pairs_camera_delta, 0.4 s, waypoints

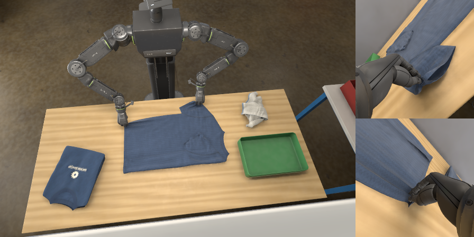R -355 37 1423, -1 43 90, 11 90 -42, 0, tips 13 33 105, 19 43 106, 5 43 105, -11 38 102, -23 40 92. L 141 -113 1479, -1 45 89, 4 -89 45, 0, tips 12 -32 105, 18 -42 106, 3 -39 106, -11 -38 103, -23 -40 91. Base. Camera 1320, 1 -44 -90

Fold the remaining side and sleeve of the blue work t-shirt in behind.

R: position x=+1 y=+4 z=-18 rotation rx=+2.3 ry=-0.3 rz=+0.2 grip=+1 thumb thumb_x=+6 thumb_y=+39 thumb_z=-25 index index_x=-4 index_y=-24 index_z=-14 middle middle_x=-1 middle_y=-11 middle_z=-7 ring ring_x=+0 ring_y=+1 ring_z=+0 little little_x=+0 little_y=+0 little_z=+0 | L: position x=+8 y=+14 z=-56 rotation rx=+0.1 ry=-0.8 rz=-1.6 thumb thumb_x=+6 thumb_y=-40 thumb_z=-25 index index_x=-3 index_y=+24 index_z=-13 middle middle_x=+2 middle_y=+12 middle_z=-7 ring ring_x=+0 ring_y=-1 ring_z=+0 little little_x=+0 little_y=-1 little_z=+1 | base forward=+0 left=+0 turn_left=+0.0
